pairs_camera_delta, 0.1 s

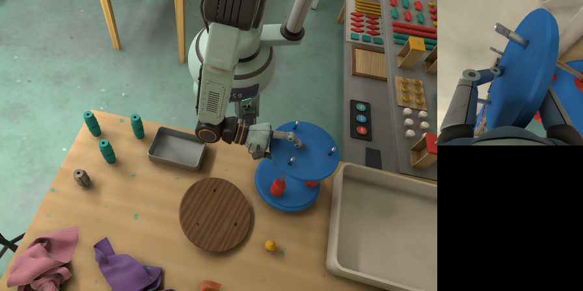R 220 12 886, 96 27 0, -13 48 87, 3, tips 0 -18 145, 6 3 145, -3 3 146. Base. Camera 962, 6 -52 -85

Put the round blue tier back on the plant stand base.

position x=-2 y=+17 z=+28 grip=+54 thumb thumb_x=+0 thumb_y=+39 thumb_z=-30 index index_x=-43 index_y=-24 index_z=-57 middle middle_x=+42 middle_y=-26 middle_z=-61
